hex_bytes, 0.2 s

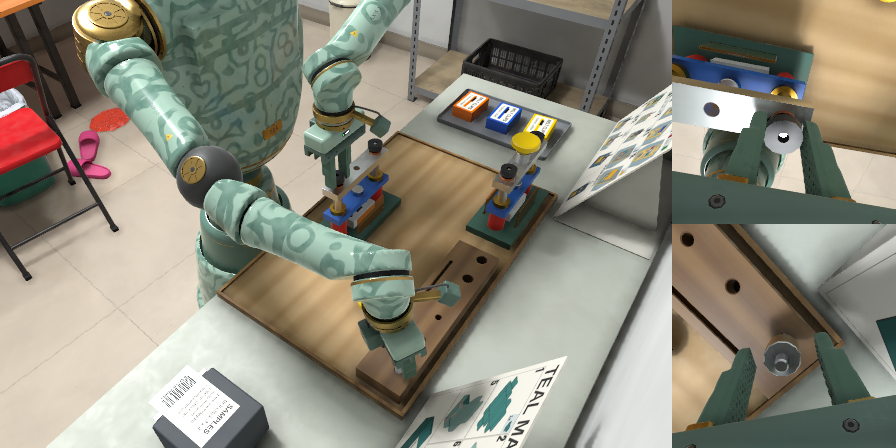R 71 738 448, 16 98 6, 38 0 -92, 50. L -20 648 767, 1 100 0, -63 0 -77, 28. Base. Camera 822, -3 71 70, 100 4 0

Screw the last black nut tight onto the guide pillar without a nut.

8008008008008008008C78048098018027F0D3EFFF800800800
